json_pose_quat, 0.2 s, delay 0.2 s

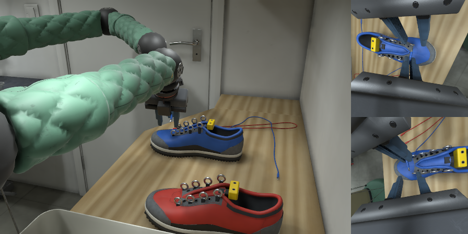R 711 196 113, -5 45 -89, 100 0 -6, 36. L 713 251 117, 31 -23 -92, -93 12 -34, 4. Base. Camera 863 -609 467, -15 91 -38, 99 15 -1
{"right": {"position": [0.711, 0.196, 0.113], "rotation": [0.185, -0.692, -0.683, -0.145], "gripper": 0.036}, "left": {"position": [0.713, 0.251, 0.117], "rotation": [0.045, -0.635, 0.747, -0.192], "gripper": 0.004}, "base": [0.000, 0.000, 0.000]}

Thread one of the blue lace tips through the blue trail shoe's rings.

{"right": {"position": [0.709, 0.169, 0.106], "rotation": [0.171, -0.696, -0.676, -0.172]}, "left": {"position": [0.721, 0.251, 0.100], "rotation": [0.082, -0.643, 0.746, -0.157], "gripper": 0.000}, "base": [0.000, 0.000, 0.001]}
